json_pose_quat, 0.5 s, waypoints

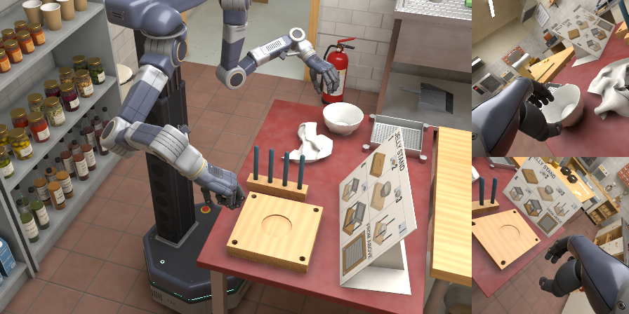R 435 -505 282, 0 1 -100, 85 52 0, 35, tips 15 21 124, 24 71 125, 6 72 125, -10 40 66, -22 39 59. L 396 340 128, 41 -19 -89, -82 36 -45, 44, tips 15 -18 124, 21 -76 125, 4 -77 125, -12 -77 122, -28 -79 109. Base. Camera 916 -1296 1205, -37 67 -64, 88 48 0
{"right": {"position": [0.435, -0.505, 0.282], "rotation": [0.003, -0.487, -0.873, -0.001], "gripper": 0.035, "thumb": [0.015, 0.021, 0.124], "index": [0.024, 0.071, 0.125], "middle": [0.006, 0.072, 0.125], "ring": [-0.010, 0.040, 0.066], "little": [-0.022, 0.039, 0.059]}, "left": {"position": [0.396, 0.340, 0.128], "rotation": [0.123, -0.533, 0.815, -0.194], "gripper": 0.044, "thumb": [0.015, -0.018, 0.124], "index": [0.021, -0.076, 0.125], "middle": [0.004, -0.077, 0.125], "ring": [-0.012, -0.077, 0.122], "little": [-0.028, -0.079, 0.109]}, "base": [0.000, 0.000, 0.000]}

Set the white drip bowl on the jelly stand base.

{"right": {"position": [0.419, -0.556, 0.273], "rotation": [0.000, -0.457, -0.890, -0.002], "gripper": 0.036, "thumb": [0.015, 0.021, 0.125], "index": [0.024, 0.072, 0.125], "ring": [-0.010, 0.040, 0.067], "little": [-0.021, 0.039, 0.059]}, "left": {"position": [0.396, 0.342, 0.109], "rotation": [0.126, -0.527, 0.817, -0.195], "gripper": 0.045, "thumb": [0.015, -0.016, 0.124], "index": [0.021, -0.077, 0.126], "little": [-0.027, -0.079, 0.109]}}
